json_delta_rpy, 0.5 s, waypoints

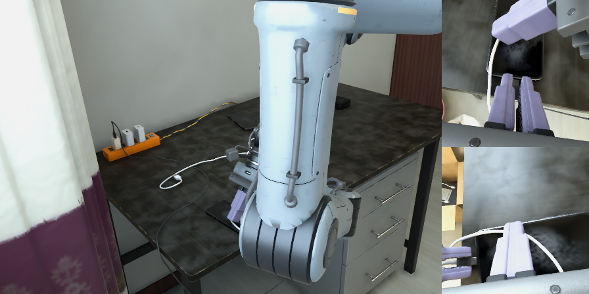R 280 -98 776, 29 57 -77, 90 -44 1, 0. L 210 -81 770, 61 -34 -72, -49 -87 0, 10. Base. Camera -40 665 1380, 37 -81 -45, -92 -38 -7

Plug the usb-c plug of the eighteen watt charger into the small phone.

{"right": {"position": {"x": -5.6, "y": -2.4, "z": -9.8}, "rotation": {"roll": -1.0, "pitch": 0.8, "yaw": 0.1}}, "left": {"position": {"x": 2.5, "y": 2.2, "z": 0.1}, "rotation": {"roll": -0.1, "pitch": 0.2, "yaw": 2.1}, "grip": 0.00}, "base": {"forward": -0.3, "left": 0.1, "turn_left": 0.0}}
